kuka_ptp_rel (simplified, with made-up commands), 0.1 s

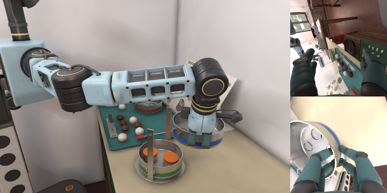R joints 88 94 -80 55 -76 94 -76, 348 -677 186, 23 22 -95, -74 -59 -32, 0, tips 18 -6 130, 19 6 130, -19 6 130, -19 -6 131. L joints -25 7 -10 140 69 -100 -79, 218 5 107, -20 -88 -42, 27 36 -89, 112, tips 19 66 131, 19 -66 131, -19 -66 131, -19 66 131. Torso joints 641. Base. Camera -61 -971 523, 56 74 -38, 79 -61 -1

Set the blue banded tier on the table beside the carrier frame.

R: PTP_REL {A1 -2.20, A2 0.58, A3 -2.72, A4 1.75, A5 1.53, A6 -6.13, A7 6.02}
